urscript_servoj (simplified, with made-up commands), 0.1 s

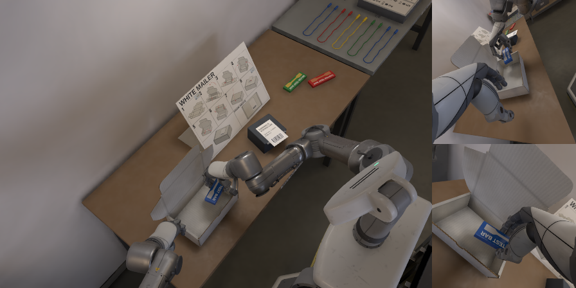R joints 38 33 -55 127 17 -97 67, 551 -73 121, 0 0 -100, 99 13 0, 37, tips 14 25 134, 26 78 135, 7 78 135, -11 47 60. L joints 84 77 -103 129 86 -21 -5, 529 188 162, 1 -6 -100, -32 95 -6, 62, tips 12 -12 134, 26 -90 136, 7 -90 136, -11 -43 71. Torso joints 754. Base. Camera 96 428 1376, 37 -43 -82, -81 -58 -7
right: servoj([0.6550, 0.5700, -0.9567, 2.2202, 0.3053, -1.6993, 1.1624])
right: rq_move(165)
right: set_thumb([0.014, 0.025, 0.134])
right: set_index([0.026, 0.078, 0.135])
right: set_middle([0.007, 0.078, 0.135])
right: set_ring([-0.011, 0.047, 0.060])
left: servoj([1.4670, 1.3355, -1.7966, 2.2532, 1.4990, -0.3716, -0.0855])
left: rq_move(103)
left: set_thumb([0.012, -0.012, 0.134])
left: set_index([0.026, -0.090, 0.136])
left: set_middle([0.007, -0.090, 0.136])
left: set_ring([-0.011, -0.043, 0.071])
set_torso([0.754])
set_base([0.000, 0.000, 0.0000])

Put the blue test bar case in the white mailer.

right: servoj([0.7199, 0.4041, -1.0285, 2.1090, 0.2194, -1.8277, 1.2974])
right: rq_move(200)
right: set_thumb([0.014, 0.044, 0.130])
right: set_index([0.025, 0.068, 0.133])
right: set_middle([0.006, 0.068, 0.132])
left: servoj([1.4676, 1.3364, -1.7962, 2.2538, 1.5016, -0.3711, -0.0875])
set_base([0.000, 0.000, 0.0001])
